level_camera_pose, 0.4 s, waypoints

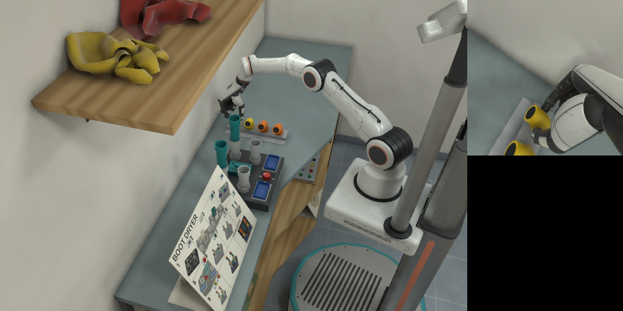R -17 1207 1604, 23 97 -7, -92 24 32, 17, tips 21 40 177, 22 94 178, 9 62 105, -14 57 94, -31 56 85. Base. Camera 1283, -1 67 74, 100 2 0
R496802651523597493408524532017t500500500i500500500m500500500r500500500l500500500 B500500500

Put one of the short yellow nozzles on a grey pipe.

R496802651523597493408524532000t503527491i504474491m500500493r500500494l501501494
